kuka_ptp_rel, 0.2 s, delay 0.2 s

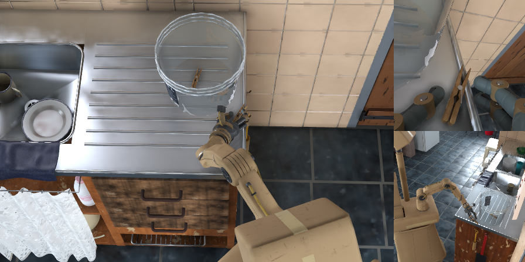R joints 8 58 93 96 -59 49, 470 -231 902, 32 -81 -48, -78 -52 35, 27, tips 0 -21 122, 10 20 123, -10 20 123. Torso joints 445. Camera -147 428 2680, 34 -27 -90, -68 -73 -3

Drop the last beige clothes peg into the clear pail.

PTP_REL {A1 0.11, A2 0.39, A3 -0.19, A4 -0.27, A5 0.04, A6 0.26}
GRIP(26.9)
